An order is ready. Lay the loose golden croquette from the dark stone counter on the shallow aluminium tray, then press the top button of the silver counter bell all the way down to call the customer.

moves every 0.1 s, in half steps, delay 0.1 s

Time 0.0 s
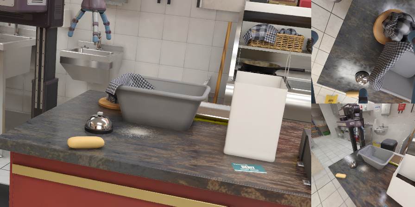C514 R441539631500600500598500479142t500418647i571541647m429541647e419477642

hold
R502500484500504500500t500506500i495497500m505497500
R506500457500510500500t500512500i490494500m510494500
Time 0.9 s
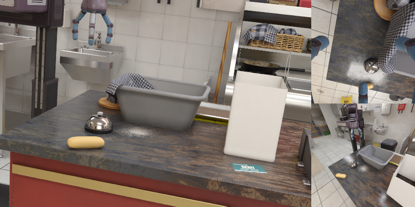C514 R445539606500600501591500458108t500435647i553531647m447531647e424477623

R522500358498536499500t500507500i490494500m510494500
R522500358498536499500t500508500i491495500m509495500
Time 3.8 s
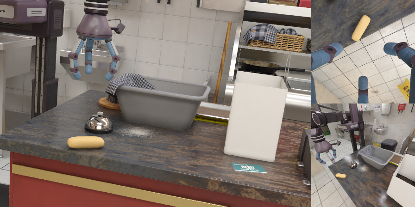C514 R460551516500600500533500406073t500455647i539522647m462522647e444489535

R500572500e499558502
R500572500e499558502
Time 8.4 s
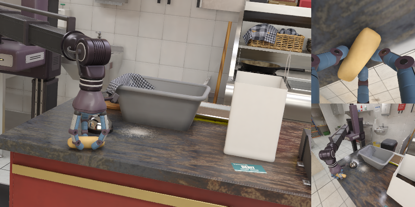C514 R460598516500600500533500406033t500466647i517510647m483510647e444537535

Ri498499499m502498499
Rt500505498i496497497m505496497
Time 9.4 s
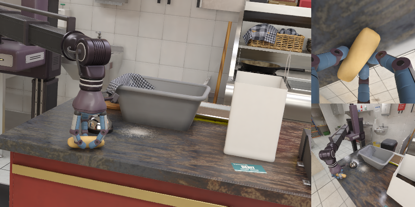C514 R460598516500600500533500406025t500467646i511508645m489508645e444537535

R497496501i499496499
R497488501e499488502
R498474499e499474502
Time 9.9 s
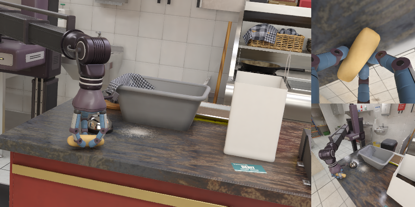C514 R459597516500600500533500406025t500467646i511508646m489508645e444535535

R500430500e499442502
R500426500i499495498m501495499e499440502
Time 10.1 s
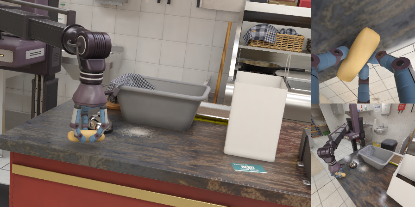C514 R460593516500600500533500406025t500467646i511508646m489508645e444531535

R500428500e499440502
R500426500e499440502
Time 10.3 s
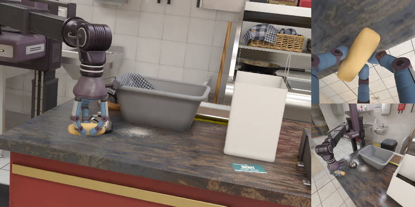C514 R460588516500600500533500406025t500467646i511508646m488508645e444526535

R500428500e499442502
R500426500e499442502
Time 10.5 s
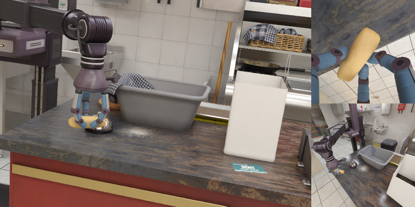C514 R460583516500600500533500406024t500467646i511508645m488508646e444521535

R500428500e499442502
R500428500e499442502
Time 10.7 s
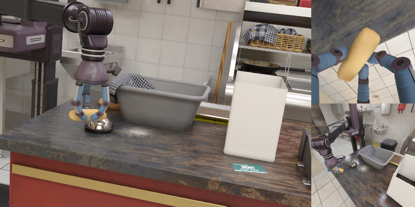C514 R460578516500600500533500406024t500467646i511507645m488507646e444516535

R500426500e499442502
R500426500i500496499m500495499e499442502
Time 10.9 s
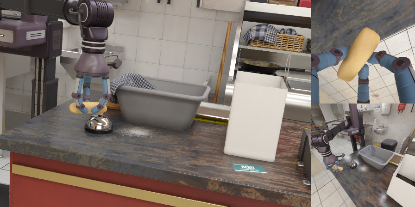C514 R460573516500600500533500406024t500467646i511507645m488507646e444511535

R500428500e499442502
R497430501e499442502
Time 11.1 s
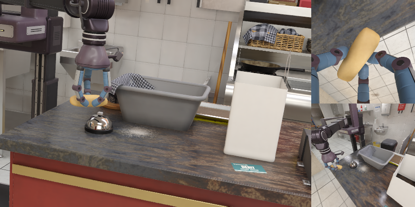C514 R460568516500600500533500406024t500467646i511508645m488507646e444506535

R497438501e499442502
R498452499e499454502
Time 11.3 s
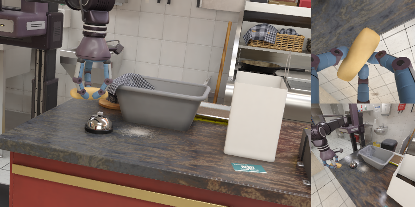C514 R460561516500600500533500406025t500467646i512508645m488507646e444499535

R500472500
hold
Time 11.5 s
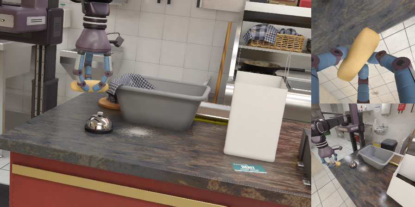C514 R459557516500600500533500406025t500467646i512508645m488507646e444495535

R500498500
hold
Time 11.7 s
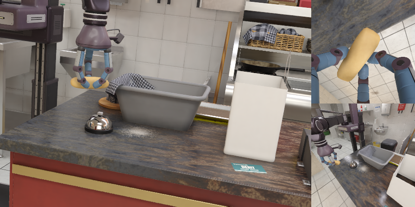C514 R460557516500600500533500406025t500467646i512508645m488507646e444495535

hold
R517498522500502500500
R535498548500504500500
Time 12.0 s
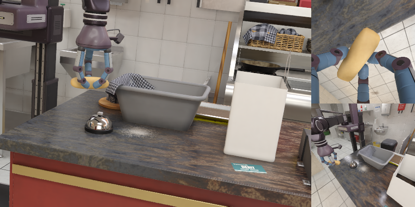C514 R460557516500600500533500406025t500467646i512508645m488507646e444495535

R560498578500508500500
R574500599500510500500
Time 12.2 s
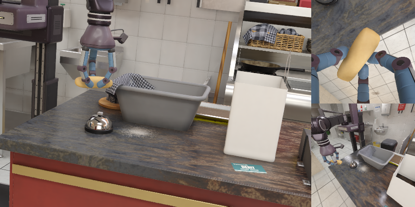C514 R463557520500600500532500405025t500467646i512508645m488507646e446495537

R586500612500510500500
R588500617500510500500
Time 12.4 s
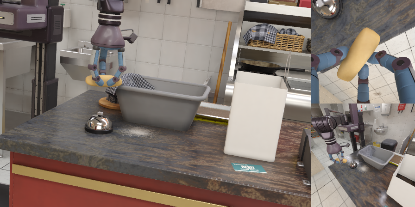C514 R471557530500600500528500404025t500467646i512508645m488507646e454495548

R590498618500510500500
R588498617500510500500
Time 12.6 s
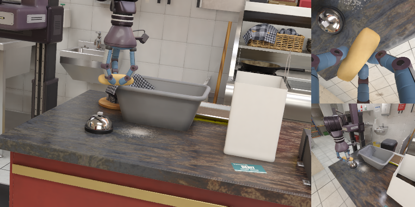C514 R477557538500600500526500404025t500467646i512508645m488507646e457495553

R588498617500510500500
R588500617501510498500
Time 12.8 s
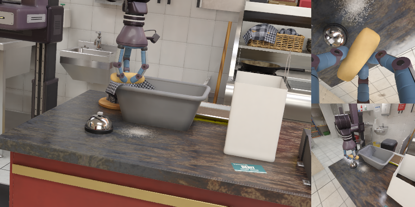C514 R484557547499600500524500403025t500467646i512508645m488507646e464495562

R590500618501510498500
R590500618501510498500
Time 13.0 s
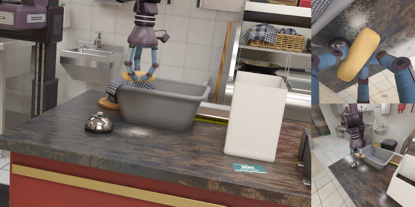C514 R491557557500600500521500402025t500467646i512508645m488507646e470495570

R588500617500510500500
R588500617500510500500
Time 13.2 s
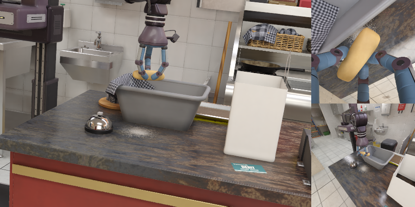C514 R499557566500600500518500402025t500467646i512508645m488507646e477495579

R588500617500510500500
R588500617502510501500
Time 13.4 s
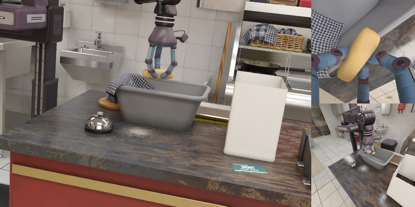C514 R506557576500600500515500401025t500467646i512508645m488507646e483495587

R590500618502510501500
R590500618501510498500
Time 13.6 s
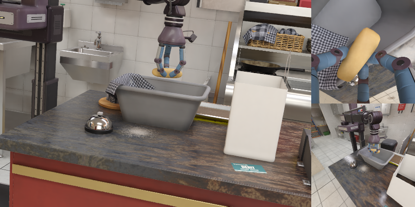C514 R513557586500600500512500401025t500467646i512508645m488507646e490495596

R590500618501510498500
R587500619501510498500
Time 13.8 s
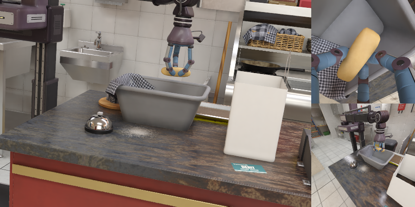C514 R521557595500600500509500400025t500467646i512508645m488507646e497495604

R587500619500512500500
R588500617500510500500
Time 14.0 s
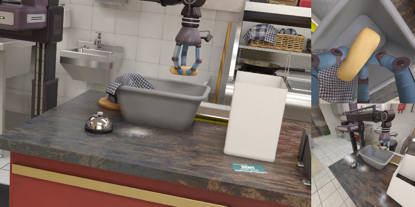C514 R528557605500600500507500400025t500467646i512508645m488507646e503495613

R588500617500510500500
R588500617500510500500
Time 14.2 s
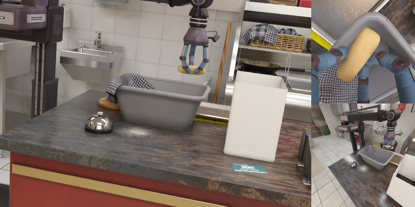C514 R535557614500600500503500400025t500467646i512508645m488507646e510495621

R584500611500510500500
R578500605503510499500
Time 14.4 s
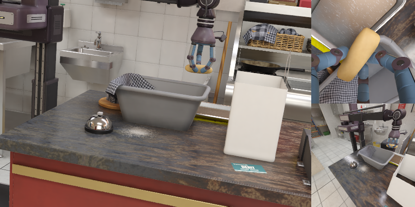C514 R543557624500600500500500400025t500467646i512508645m488507646e517495630

R565500587503508499500
R551500569
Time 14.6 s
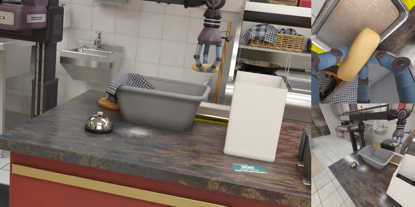C514 R549557632500600500498500400025t500467646i512508645m488507646e524495638

R531500542500504500500
hold
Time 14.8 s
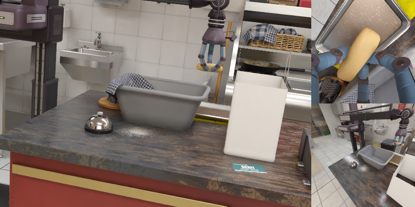C514 R553557638500600500496500400025t500467646i512508645m488507646e528495643

hold
hold
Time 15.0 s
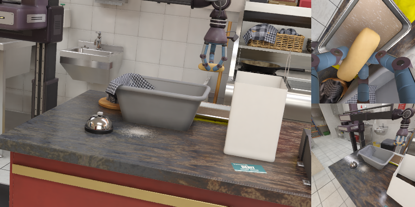C514 R554557640500600500495500400025t500467646i512508645m488507646e530495645

hold
R500504500
R500512500e500514500
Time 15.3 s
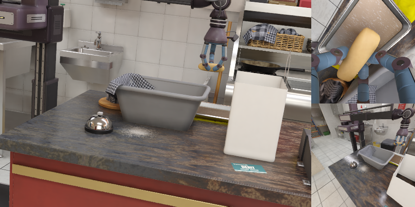C514 R554557640500600500495500400025t500467646i512508645m488507646e530495645

R500526500e500526500
R500540500e500540500
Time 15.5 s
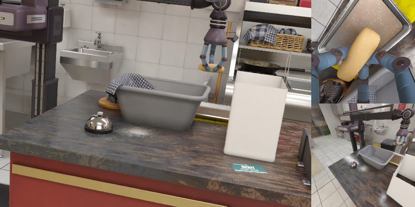C514 R554558640500600500495500400025t500467646i512508645m488507646e530496645

R500556500e500550500
R500568500e500556500
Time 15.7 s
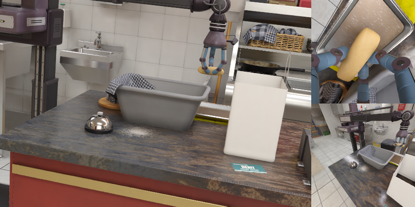C514 R554561640500600500495500400025t500467646i512508645m488507646e530498645

R498570499e500558500
R498572499e500560500
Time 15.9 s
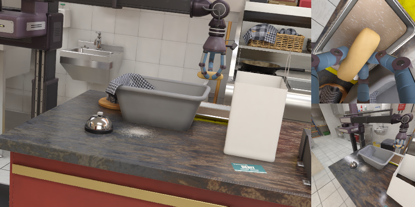C514 R555566640500600500495500400025t500467646i512508645m488507646e530503645

R498570499e500560500
R500572500e500558500
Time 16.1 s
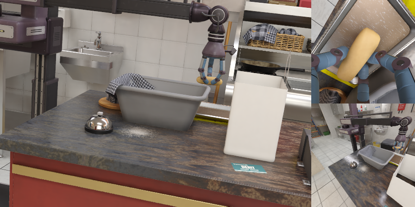C514 R554571640500600500495500400025t500467646i512508645m488507646e530508645

R500570500e500558500
R500570500e500558500
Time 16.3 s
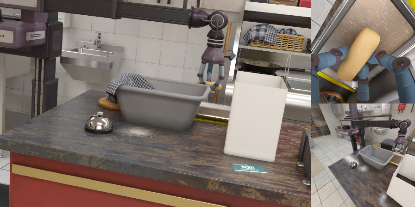C514 R554576640500600500495500400025t500467646i512508645m488507646e530513645

R500570500e500558500
R500570500e500558500
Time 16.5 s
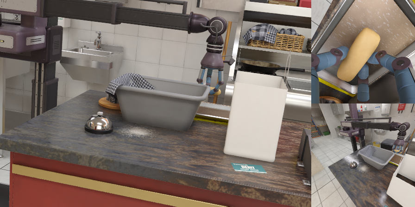C514 R554581640500600500495500400025t500467646i512508645m488507646e530518645

R500572500e500558500
R498570499e500558500
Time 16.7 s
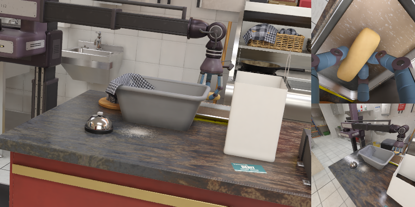C514 R555586640500600500495500400025t500467646i512508645m488507646e530523645

R498564499e500558500
R498552499e500552500
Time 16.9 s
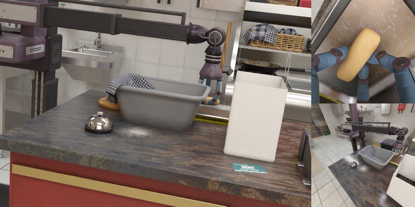C514 R554592640500600500495500400025t500467646i512508645m488507646e530531645

R500534500e500536500
hold
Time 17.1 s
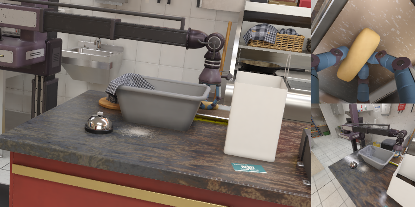C514 R554595639500600500495500400025t500467646i512508645m488507646e530533645

hold
hold
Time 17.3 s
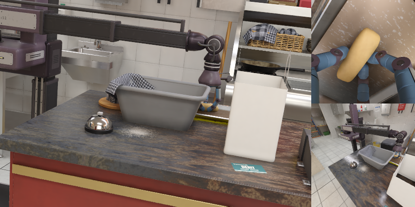C514 R554596640500600500495500400025t500467646i512508645m488507646e530535645

hold
Rt500505499i500497500m500497499
Rt500501500i500499500m500499500
Rt500499500i501500500m499500500
Rt500499500i501501500m498501500
Rt500498500i502501500
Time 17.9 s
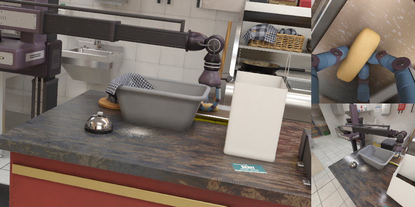C514 R554596639500600500495500400026t500466647i512508646m488508646e530535645

Rt500498500i503501500m497501500
Rt500494500i510504501m491504501
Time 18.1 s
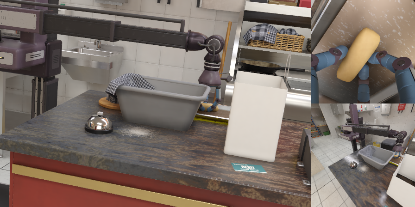C514 R554596639500600500495500400028t500465647i512509645m487509645e530535645

Rt500489500i520510501m480510501
Rt500491500m481510501
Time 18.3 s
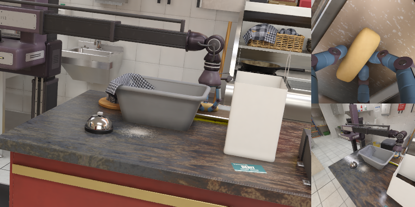C514 R554597640500600500495500400033t500462647i515510646m485509646e530535645

Rt500496500i513507500
Rt500501500
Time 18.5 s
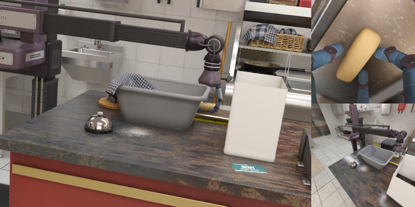C514 R554596640500600500495500400056t500455647i527516647m472516647e530535645

Rt500503500
Rt500504500
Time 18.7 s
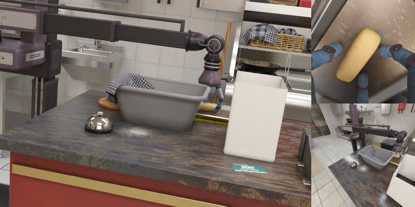C514 R554596640500600500495500400064t500455647i532519646m467519647e530535645

Rt500504500
Rt500504500
